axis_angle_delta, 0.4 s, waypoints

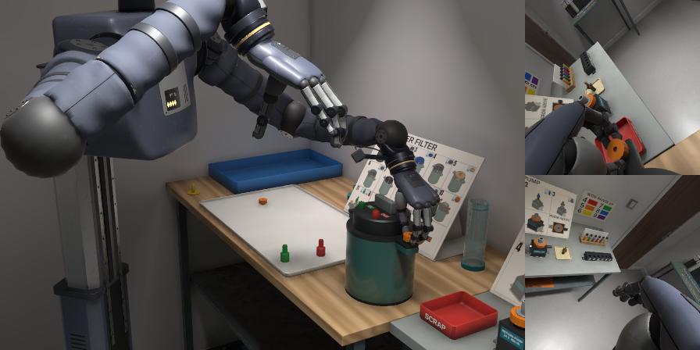R 448 -278 1362, 0 0 -100, 100 0 0, 96, tips 15 -12 123, 21 106 124, 4 106 125, -13 107 122, -28 104 102. L 585 171 1036, 0 1 -100, -69 72 1, 19, tips 14 -30 124, 24 -65 126, 6 -62 124, -10 -41 57, -22 -41 52. Base. Camera 667 -1116 1578, -30 91 -31, 95 31 -1

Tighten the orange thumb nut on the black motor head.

right position: 0.0 0.0 0.0
left position: 0.0 0.1 0.0; rotation: 0.00 0.01 -1.00 45.2; gripper: 0.4; thumb: 0.1 -1.6 -0.5; index: -0.1 1.1 -0.3; middle: 0.0 0.7 -0.2; ring: -0.1 -0.2 -0.2; little: 0.0 0.0 0.0
base: 0.0 0.0 0.0
